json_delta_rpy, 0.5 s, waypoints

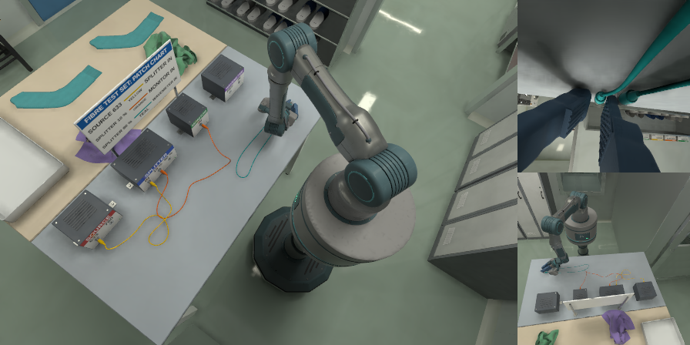R 403 -406 19, 10 -86 -49, 99 3 16, 17. Base. Camera 202 390 1082, 13 -37 -92, -86 -50 8

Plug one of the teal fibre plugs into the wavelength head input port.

{"arm": {"position": {"x": 0.1, "y": 0.3, "z": -3.5}, "rotation": {"roll": 0.0, "pitch": -0.3, "yaw": 0.0}, "grip": 0.00}, "base": {"forward": -0.1, "left": 0.0, "turn_left": 0.0}}
